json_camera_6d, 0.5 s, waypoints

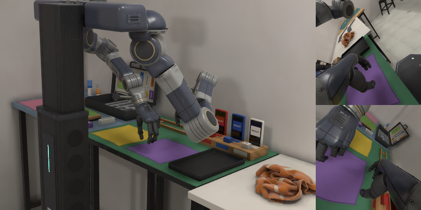R 108 86 1788, -2 97 24, -55 -21 81, 42, tips 15 8 124, 15 85 125, 6 43 74, -10 40 66, -21 39 59. L -47 134 1733, -2 97 26, -65 -21 73, 41, tips 15 -19 124, 24 -74 125, 7 -75 125, -10 -40 66, -21 -39 60. Base. Camera 628, 2 -97 -25
{"right": {"position": [0.108, 0.086, 1.788], "rotation": [-0.836, 0.113, -0.536, -0.548, -0.208, 0.810], "gripper": 0.042, "thumb": [0.015, 0.008, 0.124], "index": [0.015, 0.085, 0.125], "middle": [0.006, 0.043, 0.074], "ring": [-0.010, 0.040, 0.066], "little": [-0.021, 0.039, 0.059]}, "left": {"position": [-0.047, 0.134, 1.733], "rotation": [-0.758, 0.154, -0.633, -0.652, -0.206, 0.730], "gripper": 0.041, "thumb": [0.015, -0.019, 0.124], "index": [0.024, -0.074, 0.125], "middle": [0.007, -0.075, 0.125], "ring": [-0.010, -0.040, 0.066], "little": [-0.021, -0.039, 0.060]}, "base": [0.000, 0.000, 0.000]}

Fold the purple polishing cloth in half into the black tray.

{"right": {"position": [0.074, 0.114, 1.835], "rotation": [-0.765, 0.148, -0.626, -0.643, -0.202, 0.738], "gripper": 0.041, "thumb": [0.014, 0.008, 0.125], "index": [0.015, 0.086, 0.125], "middle": [0.006, 0.043, 0.075], "ring": [-0.010, 0.040, 0.066], "little": [-0.021, 0.039, 0.059]}, "left": {"position": [-0.047, 0.140, 1.735], "rotation": [-0.759, 0.154, -0.632, -0.651, -0.207, 0.731], "gripper": 0.041, "thumb": [0.014, -0.019, 0.124], "index": [0.024, -0.075, 0.125], "middle": [0.007, -0.075, 0.125], "ring": [-0.010, -0.040, 0.066], "little": [-0.021, -0.039, 0.059]}, "base": [0.000, 0.000, 0.000]}
